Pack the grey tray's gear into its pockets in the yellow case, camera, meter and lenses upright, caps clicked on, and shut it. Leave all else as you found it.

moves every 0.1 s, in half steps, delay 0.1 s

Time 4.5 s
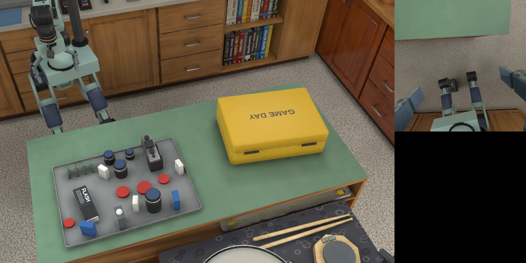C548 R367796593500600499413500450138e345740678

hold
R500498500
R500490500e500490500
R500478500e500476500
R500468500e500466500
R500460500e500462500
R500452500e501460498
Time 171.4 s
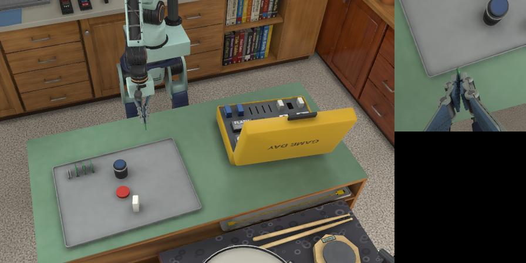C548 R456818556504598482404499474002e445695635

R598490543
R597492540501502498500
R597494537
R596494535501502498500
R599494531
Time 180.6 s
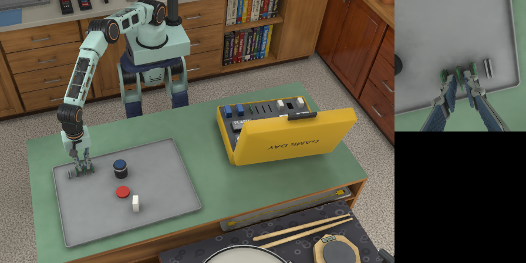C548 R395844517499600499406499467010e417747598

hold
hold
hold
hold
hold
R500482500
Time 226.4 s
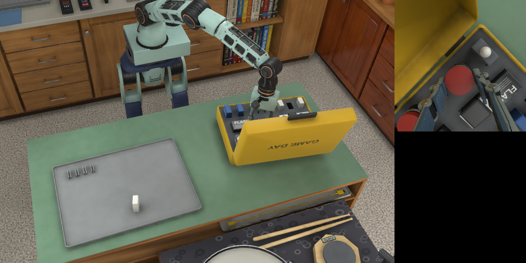C548 R566823545496598483406502533050e503736612

R500512500
R500528500
R500534500
R500530500500500500511
R499518502
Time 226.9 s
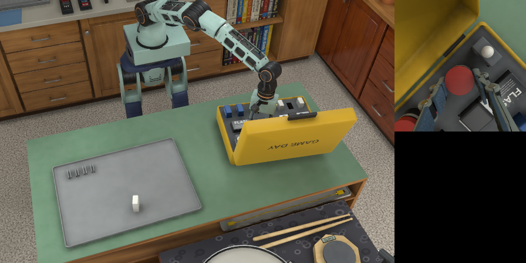C548 R566829545496598483406502533050e504738611

hold
hold
R500498500
R500484500
R497464500
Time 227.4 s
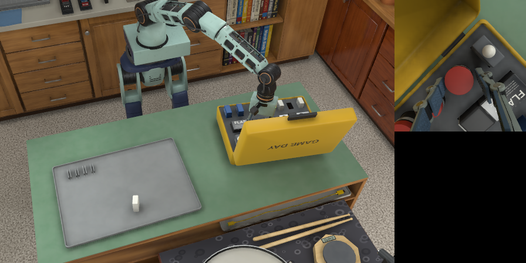C548 R566830545496598483406502533061e504738611

R479444494
R458436486498496499474
R428454476497494500500
R407480471497492500500
R398494466497492500500e428452493
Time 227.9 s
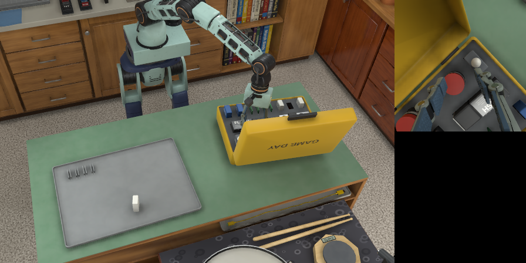C548 R557817542496598481405502531052e496728612

R395494467497492500500e428458493
R398492466497490500500
R399494465497490500500
R400496463496492502500
R401498459496492502500
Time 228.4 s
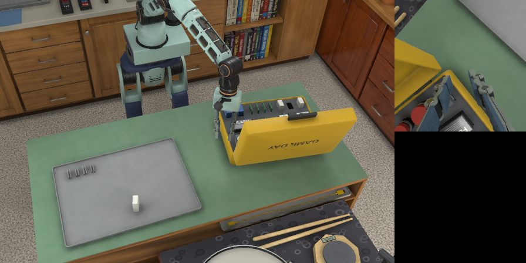C548 R529815533498597478403503522035e477716612

R405500454496492502500
R404502451497492500500
R405506447497492500500e446508482
R408506443496492502500e448516479
R413508440496492502500
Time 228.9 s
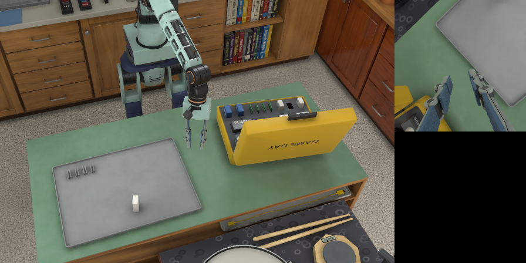C548 R499816518499596473401503513035e460716608

R417512438494492501500
R416514435494492501500
R417514431494492501500
R421514429494492501500
R421516429496492502500
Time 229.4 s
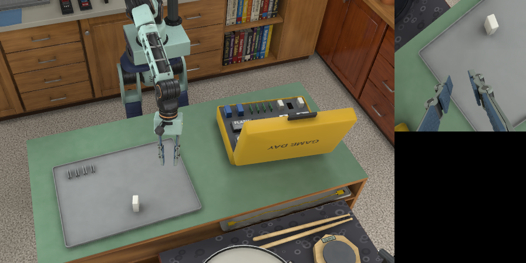C548 R476819500501595470400502505035e449727600

R421518429496492502500
R424518428494492501500
R425520429493492502500
R435522437493494502500
R457530458
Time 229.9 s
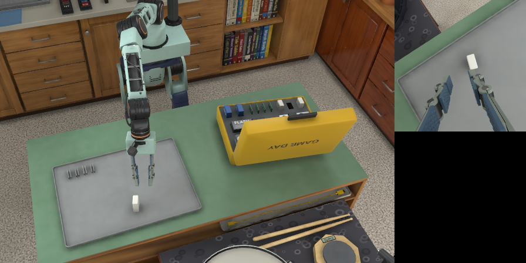C548 R454824481502594467400501497035e444749590

R480534480497498500500
R496520492
R498504496
hold
hold
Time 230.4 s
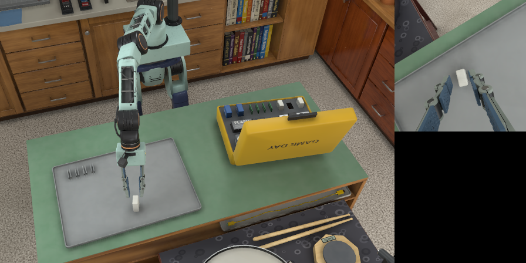C548 R449829477502594465400501496035e444755588

R502510501
R500522503499502502500
R499534502
R500538500
R500536500
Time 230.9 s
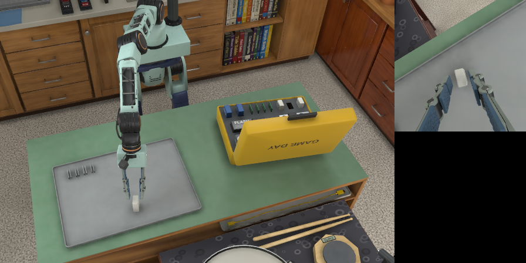C548 R449833477501594465400500497035e444755588

R502528501
R500514500
hold
hold
R502500501500500500475
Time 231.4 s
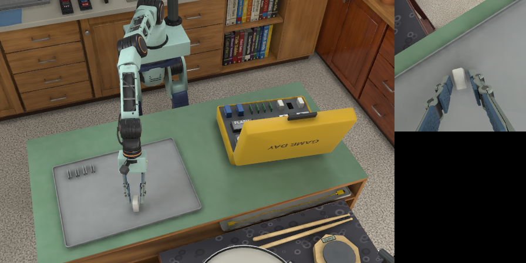C548 R449840477501594465400500497035e443758588

hold
hold
hold
hold
hold
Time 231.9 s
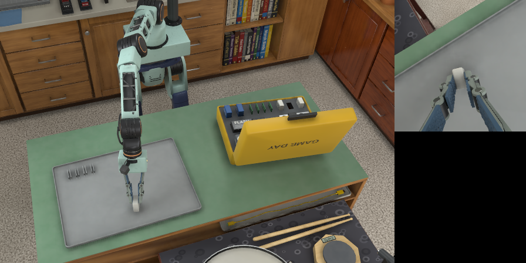C548 R450840477501594465400500497019e443758588

hold
hold
R500482500
R503464502
R524454525e490438517
R547458550
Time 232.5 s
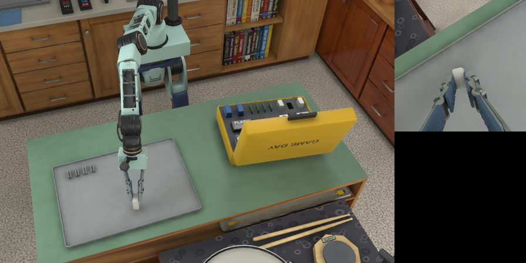C548 R450835478501594465400500497019e443755588

R563462567500498500500
R569470574
R571478578503498500500
R571478575503498500500
R571478575503496500500
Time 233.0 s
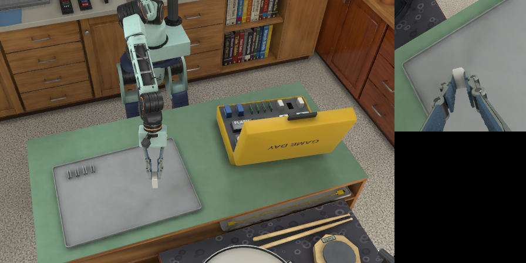C548 R471825499501593464400500495019e447725601

R574478578
R574478578503498500500
R572478574503498500500e527454538
R574478575e526458539
R574476575503498500500
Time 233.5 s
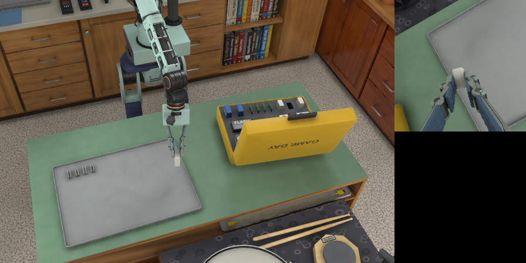C548 R491819520503593464400500493019e455710613

R574476575
R573478572502498501500
R576480572500496500500
R577482570
R579482569501498498500
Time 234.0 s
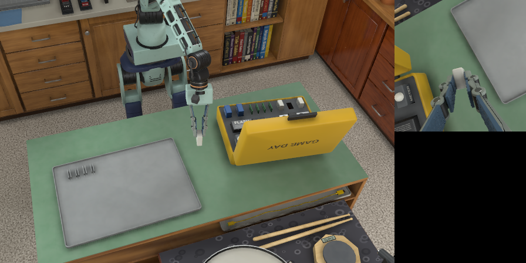C548 R510814538503593465400500491019e464703622

R581482565503498500500
R587484565502496501500
R587486565
R584488561500498500500e529500514
R588488559501498498500
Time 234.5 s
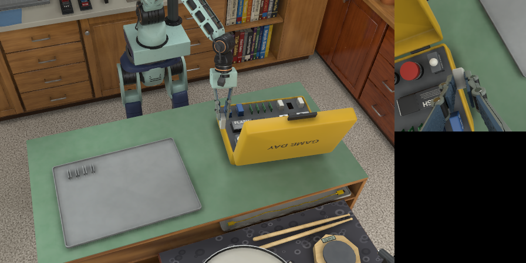C548 R536809558504594465401500488019e475700631

R591490555501496498500
R593490552
R595492553
R595494553500498500500
R593492552498496499500
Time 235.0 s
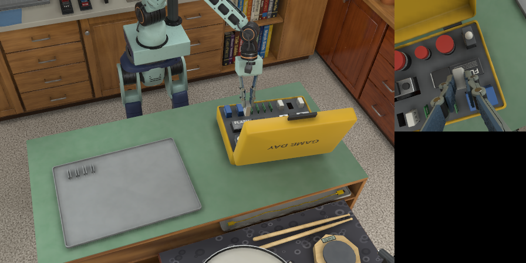C548 R562807573505594466401500486019e488703633

R592492551500496497500
R596492552501496498500
R594494551
R593494552498498499500e557536508
R595494553498496499500
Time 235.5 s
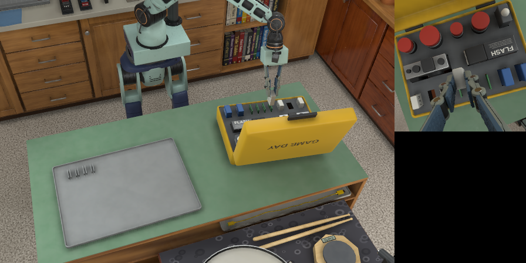C548 R588805587506594466401501484019e504712635

R592502551
R588516549
R564548535500498497500
R537574520
R517568508500498497500
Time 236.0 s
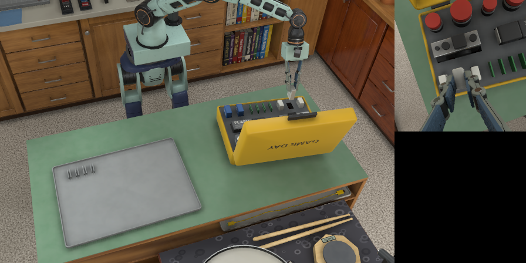C548 R607814598507594466402501482019e519726638

R504548501
R499522502
R497508500
hold
hold
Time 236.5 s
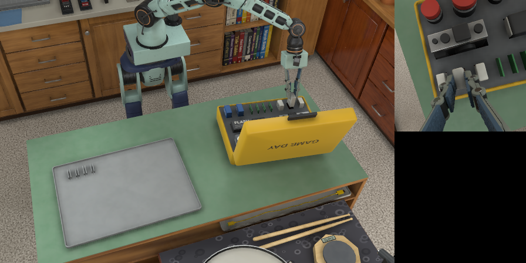C548 R608821598508594466402502482019e521728638

R500504500499500502500
R500508500
R500512500
R500510500
R500510500
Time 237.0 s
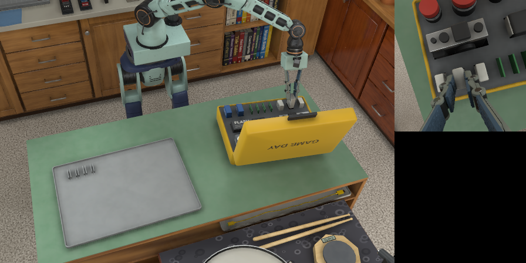C548 R608823598507594466402501482019e522729638

R500512500
R500508500
hold
hold
R500510500
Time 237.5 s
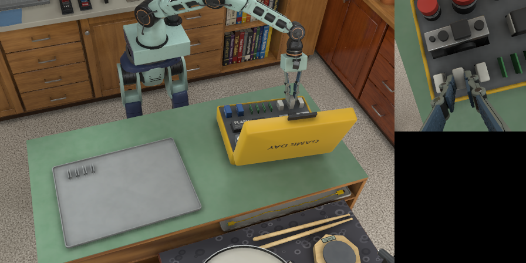C548 R608825598507594466402501482019e522729638

R500520500
R500524500
R500522500500500500511
hold
R500504500
